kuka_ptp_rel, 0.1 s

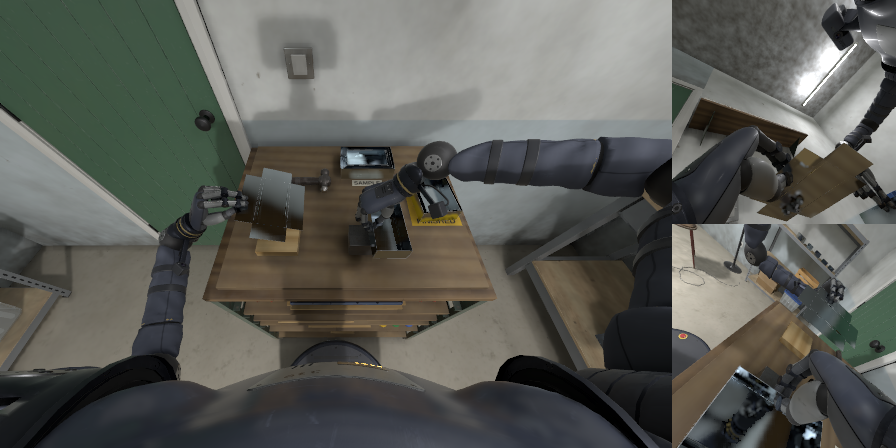R joints 94 45 -113 108 -65 41 133, 448 -92 126, 0 0 -100, -6 100 0, 0, tips 15 39 124, 23 53 125, 6 53 124, -10 40 64, -21 39 58. L joints 4 20 11 86 144 -84 -90, 455 218 209, 28 -96 -4, -1 4 -100, 0, tips 13 -40 123, 23 -50 125, 7 -52 124, -10 -43 56, -22 -42 51. Torso joints 795. Base. Head 0 56. Camera 122 0 615, 56 0 -83, 0 -100 0

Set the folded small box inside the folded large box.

R: PTP_REL {A1 0.46, A2 0.70, A3 1.16, A4 -1.49, A5 1.88, A6 2.30, A7 -1.95}
R: SET_ring({ring_x 0.0, ring_y 0.0, ring_z -1.7})
R: SET_little({little_x 0.5, little_y 0.1, little_z -1.7})
L: PTP_REL {A1 0.05, A2 -0.01, A3 -0.04, A4 -0.05, A5 -0.04, A6 0.02, A7 -0.01}
L: SET_thumb({thumb_x 0.9, thumb_y 1.2, thumb_z 1.1})
L: SET_middle({middle_x 0.8, middle_y 1.2, middle_z 0.6})
